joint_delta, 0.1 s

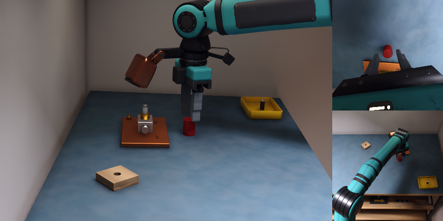R joints 35 26 75 0 78 -52, 765 -486 856, 0 0 -100, -29 96 0, 48. Camera 950 759 1278, -10 -94 -32, -100 9 4

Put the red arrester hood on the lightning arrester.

R500503516500482410496
